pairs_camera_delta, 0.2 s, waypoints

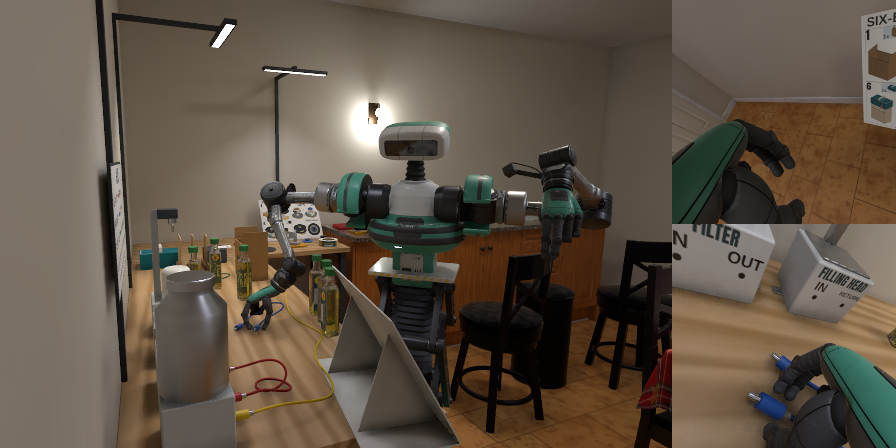R -254 326 1414, -7 100 -2, -99 -6 10, 31, tips 15 24 124, 23 69 126, 6 70 125, -10 40 66, -22 39 60. L 455 58 943, -1 99 15, 33 -14 93, 32, tips 15 -23 124, 24 -70 125, 6 -70 125, -10 -40 66, -22 -40 60. Base. Camera 547, 1 -99 -15

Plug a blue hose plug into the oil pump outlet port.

R: position x=+0 y=+0 z=+1 rotation rx=-0.2 ry=+1.0 rz=+0.4 grip=-10 thumb thumb_x=+0 thumb_y=+5 thumb_z=+0 index index_x=+0 index_y=-6 index_z=+0 middle middle_x=+0 middle_y=-5 middle_z=+0 ring ring_x=+0 ring_y=+0 ring_z=+0 little little_x=+0 little_y=+0 little_z=+0 | L: position x=+0 y=+0 z=+0 grip=+1 thumb thumb_x=+0 thumb_y=+1 thumb_z=+0 index index_x=+0 index_y=+0 index_z=+0 middle middle_x=+0 middle_y=+0 middle_z=+0 ring ring_x=+0 ring_y=-1 ring_z=+0 little little_x=+0 little_y=+0 little_z=+0
